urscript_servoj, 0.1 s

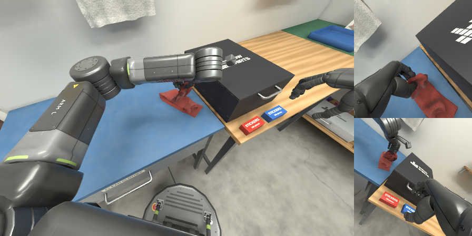R joints 99 84 -67 121 102 -63 1, 437 -288 345, 14 11 -98, 77 61 18, 57, tips 15 11 124, 21 83 125, 4 83 125, -13 83 122, -28 85 109. L joints 98 17 -84 99 45 -115 107, 555 73 262, 15 11 -98, -78 -60 -19, 1, tips 17 -45 121, 23 -61 126, 4 -60 126, -13 -53 122, -27 -55 109. Torso joints 191. Base. Head 12 46. Camera 145 14 606, 56 15 -81, 21 -98 -3
servoj([1.7202, 1.4658, -1.1626, 2.1099, 1.7816, -1.0945, 0.0094]) # right
rq_move(104) # right
set_thumb([0.015, 0.011, 0.124]) # right
set_index([0.021, 0.083, 0.125]) # right
set_middle([0.004, 0.083, 0.125]) # right
set_ring([-0.013, 0.083, 0.122]) # right
set_little([-0.028, 0.085, 0.109]) # right
servoj([1.7151, 0.2909, -1.4701, 1.7240, 0.7850, -2.0130, 1.8595]) # left
rq_move(253) # left
set_thumb([0.017, -0.045, 0.121]) # left
set_index([0.023, -0.061, 0.126]) # left
set_middle([0.004, -0.060, 0.126]) # left
set_ring([-0.013, -0.053, 0.122]) # left
set_little([-0.027, -0.055, 0.109]) # left
set_torso([0.191])
set_base([0.000, 0.000, 0.0000])
set_head([0.2103, 0.8043])

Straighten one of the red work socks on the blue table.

servoj([1.7208, 1.4631, -1.1624, 2.1105, 1.7799, -1.0962, 0.0101]) # right
set_thumb([0.015, 0.010, 0.124]) # right
servoj([1.7434, 0.2526, -1.5581, 1.7271, 0.8384, -2.0143, 1.9769]) # left
rq_move(255) # left
set_thumb([0.019, -0.066, 0.110]) # left
set_index([0.020, -0.041, 0.117]) # left
set_middle([0.005, -0.050, 0.121]) # left
set_ring([-0.013, -0.054, 0.122]) # left
